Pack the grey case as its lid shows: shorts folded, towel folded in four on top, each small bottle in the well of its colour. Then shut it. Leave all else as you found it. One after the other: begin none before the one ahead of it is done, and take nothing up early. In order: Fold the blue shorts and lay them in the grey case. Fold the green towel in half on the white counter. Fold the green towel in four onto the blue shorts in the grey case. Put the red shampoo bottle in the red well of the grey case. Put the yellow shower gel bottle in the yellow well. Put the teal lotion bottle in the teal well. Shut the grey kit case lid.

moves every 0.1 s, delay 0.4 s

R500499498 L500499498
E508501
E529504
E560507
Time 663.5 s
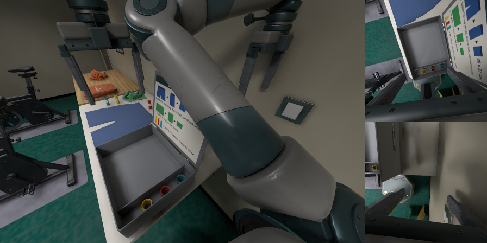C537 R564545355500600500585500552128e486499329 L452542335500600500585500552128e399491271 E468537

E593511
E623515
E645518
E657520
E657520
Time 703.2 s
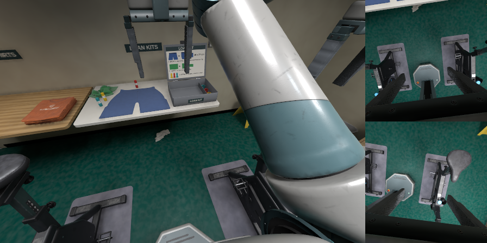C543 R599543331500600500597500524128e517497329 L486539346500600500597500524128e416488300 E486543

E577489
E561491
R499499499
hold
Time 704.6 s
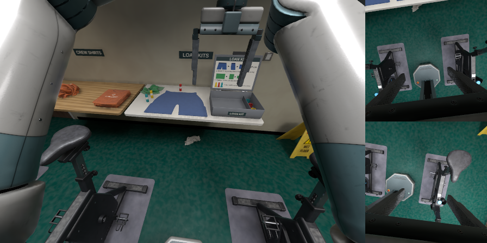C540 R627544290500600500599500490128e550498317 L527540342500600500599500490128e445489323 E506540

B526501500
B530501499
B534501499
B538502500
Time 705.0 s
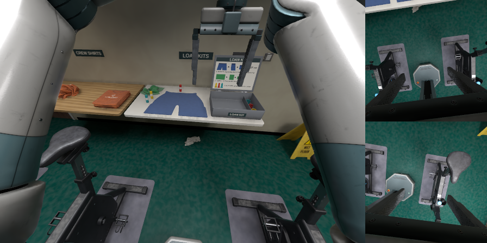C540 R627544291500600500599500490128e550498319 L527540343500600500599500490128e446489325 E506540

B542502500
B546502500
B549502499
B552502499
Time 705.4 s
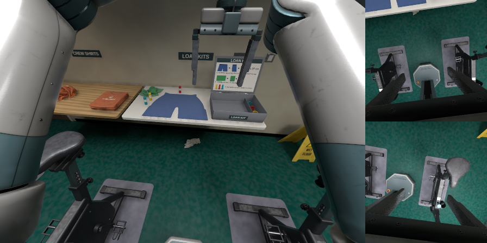C540 R627544291500600500599500490128e550498319 L527540343500600500599500490128e445489326 E506540

B554502499
B557503500
B558503500
B559503500
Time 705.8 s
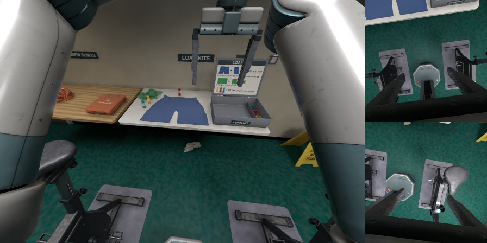C540 R627544291500600500599500490128e550498320 L527540343500600500599500490128e446489326 E506540

B560502499
B560503499
B560503499
B559503500
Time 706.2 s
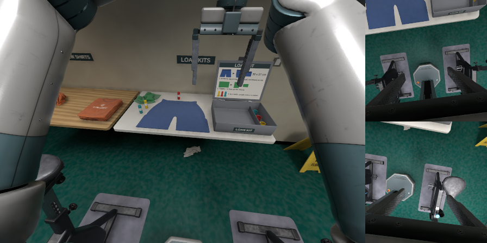C540 R627544290500600500599500490128e550498320 L527540343500600500599500490128e446489326 E506540

B559502500
B557502500
B555502499
B552502499
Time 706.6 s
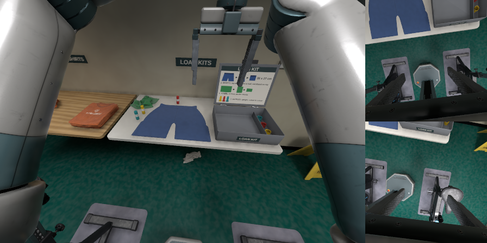C540 R627544290500600500599500490128e550498320 L527540342500600500599500490128e445489326 E506540

B550502499
B547502500
B544502500
B540502500
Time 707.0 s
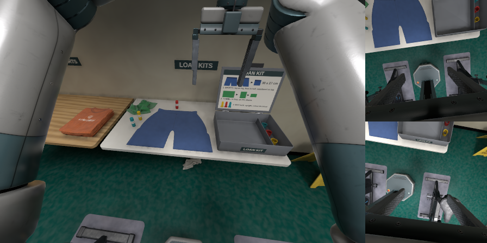C540 R627544290500600500599500490128e550498319 L527540342500600500599500490128e446489325 E506540

B536502499
B531502500
B527501500
B522501500
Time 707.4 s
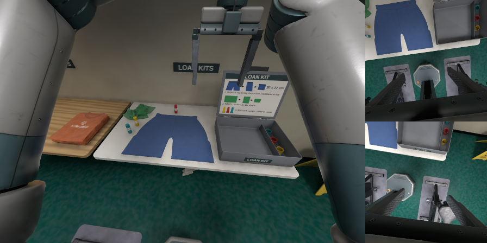C540 R627544290500600500599500490128e550498318 L527540342500600500599500490128e445489325 E506540

B517501500
B512501500
B507500500
hold
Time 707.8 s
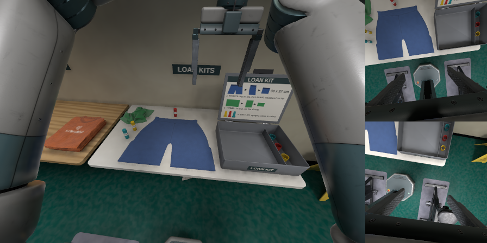C541 R627544290500600500599500490128e550498317 L527540342500600500599500490128e445489323 E506540

hold
hold
hold
hold
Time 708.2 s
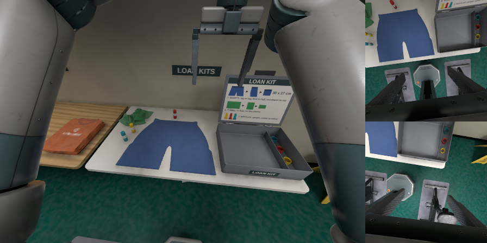C541 R627544290500600500599500490128e550498316 L527540342500600500599500490128e445489322 E506540

E500501
E501510
E504527
E505538
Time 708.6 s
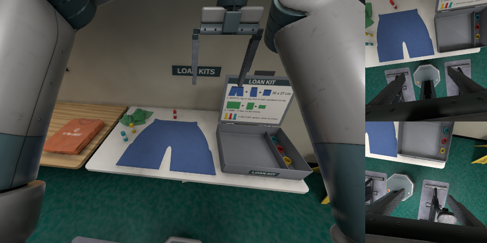C540 R627544290500600500599500490128e550498317 L527540342500600500599500490128e445489323 E506540

E505534
hold
hold
hold
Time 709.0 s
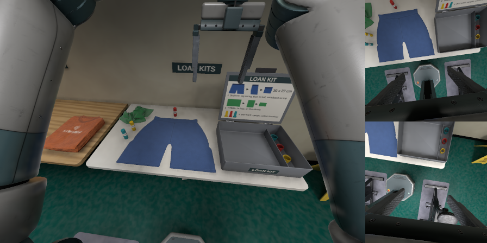C544 R628543290500600500599500489128e551497317 L527539343500600500599500489128e446488324 E506543

hold
hold
hold
hold
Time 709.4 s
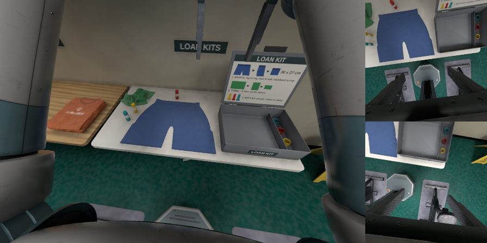C549 R628541289500600500599500487128e552495317 L529537343500600500599500488128e447486326 E507549

R499499498
R499500497499500500500
R499500494498500500500
R500502492497501500500
R500502489496501501500
R501504486494501501500e507511507
R501504483493501501500e509514509
R501505480491501501500e510517510
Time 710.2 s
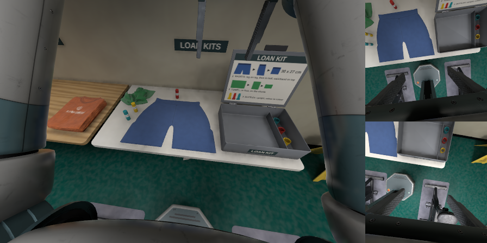C549 R629541288500600498599500487128e552495317 L529537343500600500599500487128e448486326 E507549

R500505477490502502500e511517510
R500505474488502502500e512520511
R499504471487502502500e514522512
R499503469486502503500e516524512
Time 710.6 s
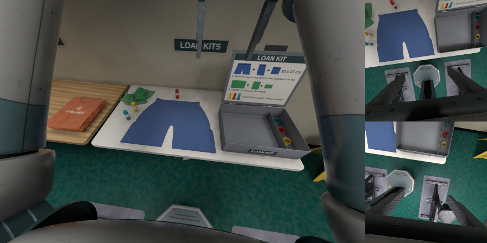C549 R629542284499600492599500486128e555499320 L529537343500600500599500487128e448486326 E507549

R497501467485502504500e516526512
R496500465483503504500e517529512
R494497464482503505500e518532513
R492495463481504505500e519534512
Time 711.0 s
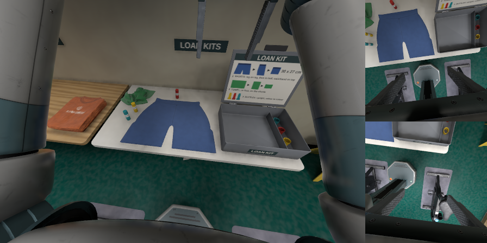C549 R629544275496598478599500484128e560505323 L529537343500600500599500487128e447486326 E507549

R490492462480504506500e521538512
R488489462479505507500e521540511
R485485463478506508500e523542510
R483481465478506508500e523543508
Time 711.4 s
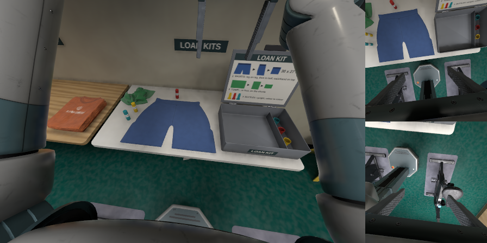C549 R628544264490591460598502480128e566514327 L529537343500600500599500487128e447486326 E507549

R480477467477507509500e523546507
R477473471476508510500e524549505
R474470475476509511500e525552503
R472466481476510511500e527553500
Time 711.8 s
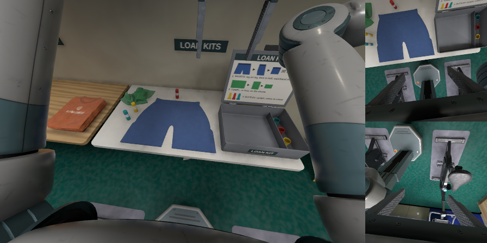C549 R624541251480578440596505474128e574527330 L529537343500600500599500487128e447486326 E507549

R469463487476512511500e527555498
R467461495475513512500e528557494
R464461502475515512500e527557491
R462461511476517512500e527559488
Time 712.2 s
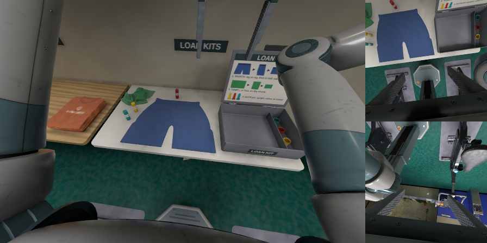C549 R617532242466556424593507463128e582543331 L529537343500600500599500487128e447486326 E507549

R461461520477518512500e528558484
R460465530477520511500e529560480
R459468540478522511500e529560476
R459474549478524509500e529559472
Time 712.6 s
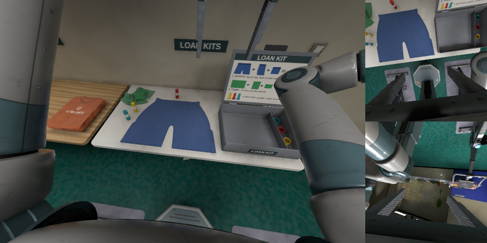C549 R606519240448527419585506448128e592561328 L529537343500600500599500487128e447486326 E507549

R460480558479525508500e529557468
R461489566480527506500e529556464
R462498575484530505500e533552458
R466508579492535503500e540543453
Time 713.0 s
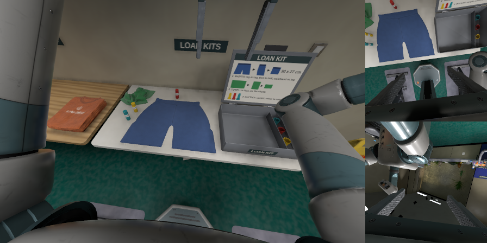C549 R593507251429499430570500429128e602580321 L529537343500600500599500487128e447486326 E507549

R474514573504536500500e546528452
R483515560515535496500e549511455
R490513547523531492500e548497460
R492511540527527489500e545487465
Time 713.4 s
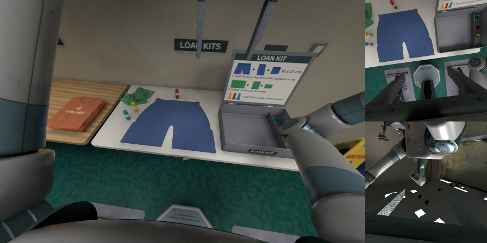C549 R580504275411480458545487412128e612597308 L529537343500600500599500487128e447486326 E507549

R493511538529523486500e542482468
R493512538530520483500e539478470
R495514539530518481500e536476471 L498499499
R498517539530517478500e534475471
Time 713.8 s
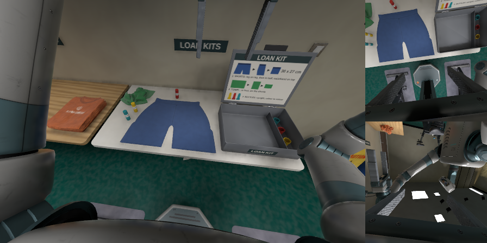C549 R574509296401488492507502400128e628599294 L529537343500600500599500487128e447486326 E507549

R502520538530515476500e533474470
R506523537530513474500e531473469
R510525536529510473500e529473468
R514527535528508471500e527473467
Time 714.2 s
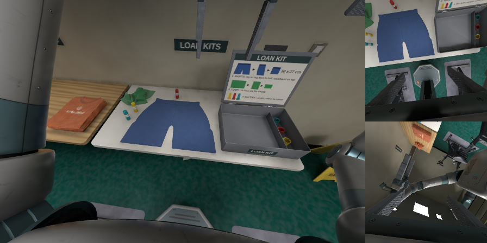C549 R573514310401507515489537408128e640591284 L529537344500600500599500487128e447486326 E507549

R518529534527506469500e524472469
R519531533525504468500e521471471
R517533533523501467500e519471473
R513535532520498468500e516471477
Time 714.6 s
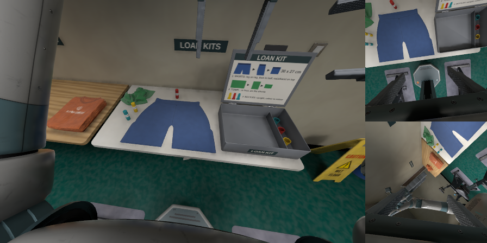C549 R575522323410527534493569428128e650582274 L529537343500600500599500487128e447486326 E507549

R510537530518496469500e512473482
R510537527516494471500e510476484
R512538524514493471500e509476484
R514539521512493473500e507478486
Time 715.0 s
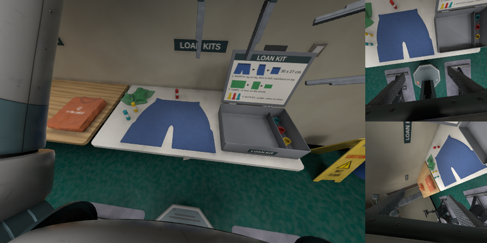C549 R581534335426546548521584450128e657572264 L529537344500600500599500487128e447486326 E507549

R513539518509492475500e505483491
R507540516505493479500e502486498
R497540516500493484500e498489509
R485539515496495489500e494491519
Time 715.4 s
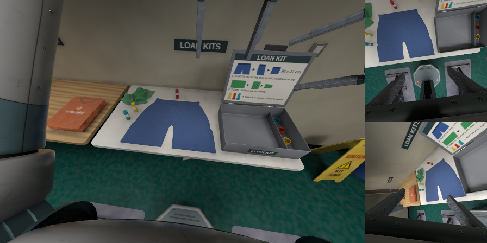C549 R586548345441561553553579468128e660564259 L529537344500600500599500487128e447486326 E507549

R476539514492496493500e491495527
R472538512490497494500e489495531
R471536511490498494500e488493532
R473534509491498493500e487490531
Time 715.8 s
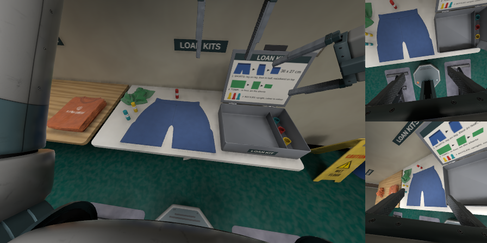C549 R588562351452571551572565477128e660560260 L529537344500600500599500487128e447486326 E507549

R475533507491498492500e487490530
R478532505492498492500e486490529
R480532504492499491500e486489528
R484530503493499491500e486488526
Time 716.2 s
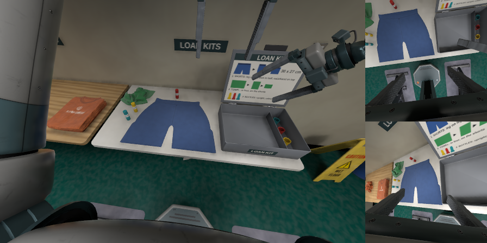C549 R580574355455579542577558474128e658558268 L529537344500600500599500487128e447486326 E507549

R486527502493499491500e486486524 Le501501501
R489526501494499491500e486486522
R492524501495500490500e486485521
R494523500495500490500e487486519
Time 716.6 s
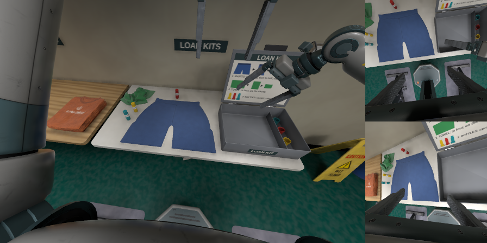C549 R572587358463587531583546469128e652553280 L529537343500600500599500488128e447486326 E507549

R496521500496500490500e487487518
R498519500496500491500e488488516
R500517500497500491500e488488515
R501515499497500491500e488487514
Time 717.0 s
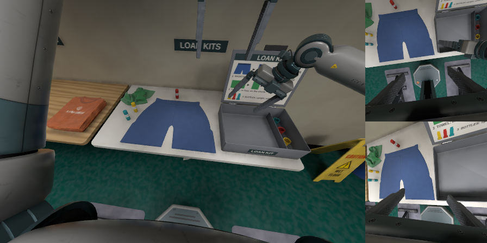C549 R569597359473593524588534467128e648548287 L529537343500600500599500487128e447486326 E507549

R502513499497500492500e489486512
R503512499498500492500e490489511
R504510500498501493500e490489510
R504509500498501493500e490490510
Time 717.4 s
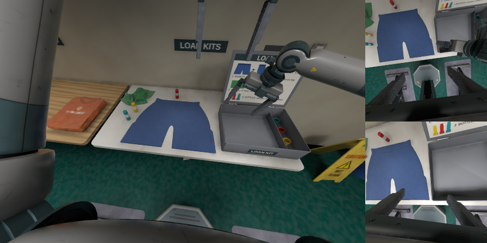C549 R569604359483597520591523466128e644544291 L529538343500600500599500487128e447486326 E507549

R504508500498501494500e491492509
R504506499499500494500e492493508
R504505499499500495500e494494506
R503504499500500496500e494493505
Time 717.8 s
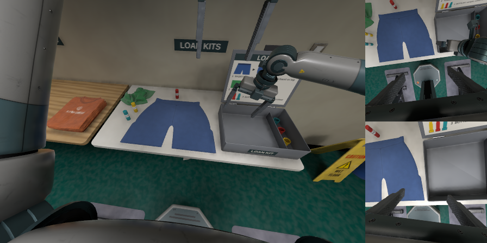C549 R570608360492598517593514465128e641539295 L529537343500600500599500488128e447486326 E507549

R503503499500501497500
R502501499500501497500
R501501499
hold
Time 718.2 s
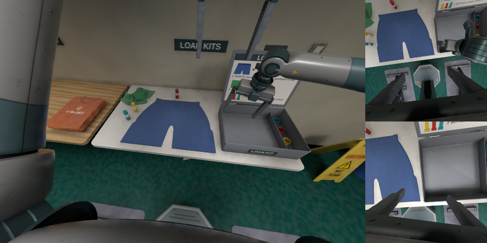C549 R572611360498599515593507464128e639537296 L529537343500600500599500487128e447486326 E507549

hold
hold
hold
hold
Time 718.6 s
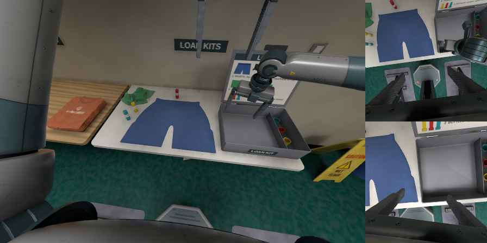C549 R573611360501599515593504463128e638536297 L529537343500600500599500487128e447486326 E507549

hold
R498498498
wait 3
B501500500
B505500503
B513501509
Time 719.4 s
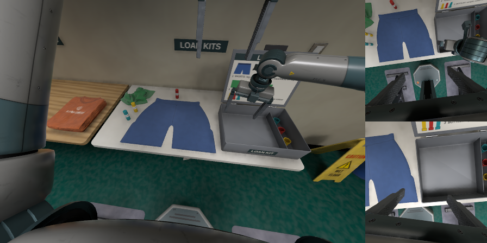C549 R573611360501599515593504463128e638536297 L529537343500600500599500487128e447486326 E507549

R498499500 B523502515
B533504521
B540505526
B546505530
B549505532
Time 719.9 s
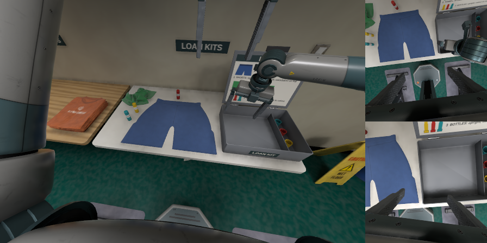C549 R573611361501599515593505463128e638536299 L529537344500600500599500487128e447486328 E507549

B552506533
B552506534
B551506533
B547505531
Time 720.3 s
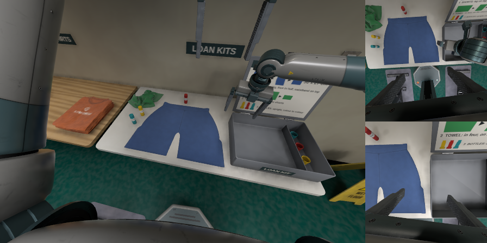C549 R572611360501599515593504463128e638536297 L529537344500600500599500488128e447486326 E507549

B543505528
B536504524
B528503519
R499498497 B519502513
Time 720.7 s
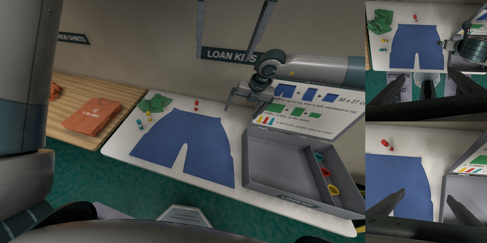C549 R573611359501599515593504463128e638535296 L529537343500600500599500487128e447486325 E507549

B510501506
hold
hold
hold
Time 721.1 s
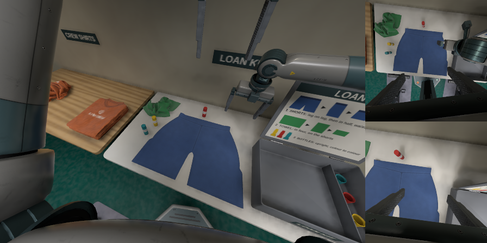C549 R573611359502599515593504463128e638535295 L529537343500600500599500487128e447486324 E507549

hold
hold
R499501500 L498501501
R499505499e499508501 L498505498e502508501
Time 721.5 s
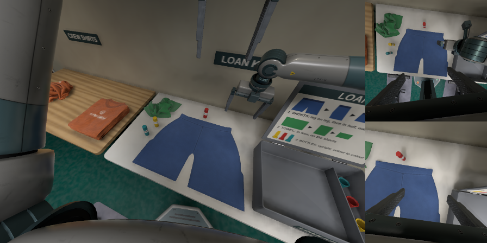C549 R573611359501599515593504463128e638536297 L529537343500600500599500487128e447486326 E507549

R499513498e499516501 L499513497e502517501
R499522498e499525502 L499523497e502526501
R499527499e499529502 L499528499e502530502
R499527500e499529501 L498527500e501530502
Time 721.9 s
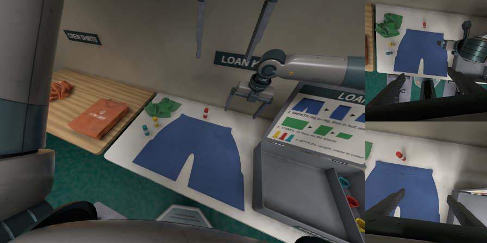C549 R573612359501599515593504463128e638536297 L529537343500600500599500488128e447486325 E507549

R499521500e499524501 L498521499e502525501
R499511499
hold
L499499498
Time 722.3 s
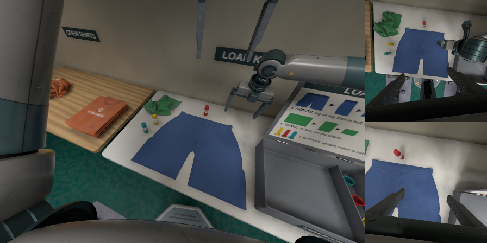C549 R573612360501599515593504463128e638536297 L529538343500600500599500487128e447486326 E507549

hold
hold
hold
R499503502500500499495 L503514487499502500495
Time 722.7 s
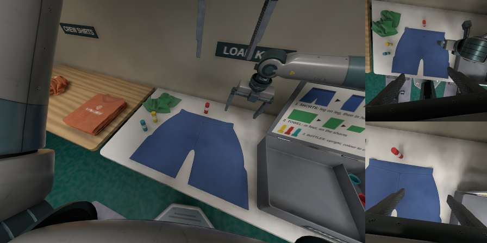C549 R573611360501599515593504463128e638535297 L529537343500600500599500487128e447486326 E507549

R499506505501500499491 L508527473499504500491
R500509508 L513538463498505500500
R501510509501500499495 L514540461498505500495
R501510509 L515541461498505500500e513511507
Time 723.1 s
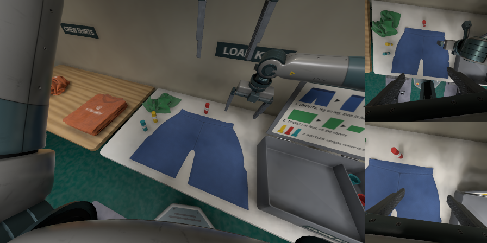C549 R573611360502599515593504463124e638536297 L529538343500600500599500487123e447486326 E507549

R500510508501500498495 L514541461498505501495e516511506
R500510509 L514540461498505501500e518511505
R500510508501500498495 L513540460497506500495e520514506
R500510509 L514540461497506500500
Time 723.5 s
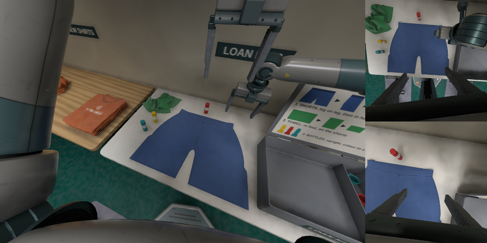C549 R573615363503599516593503463114e637538299 L534552330499600498598500481114e450490328 E507549

R500510509501500499495 L514541461497505500495
R500509509501500499500 L514540461498505500500
R500509509502500498496 L514540461498505500496
R500510508 L514540461498506500500
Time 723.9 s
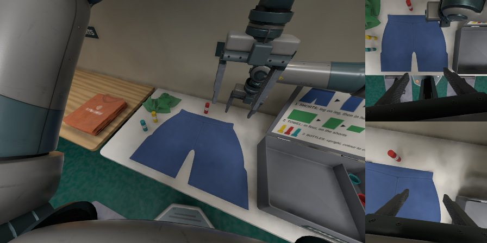C549 R574619366504599516593502463104e635539301 L540566317498600495597501475104e456493330 E507549

R500510509501501498495 L514540461498506500495e531518502
R500510509 L514541461497505500500e532518500
R500510509501500499495 L514541463498505500495
R501512508 L514543469498503500500
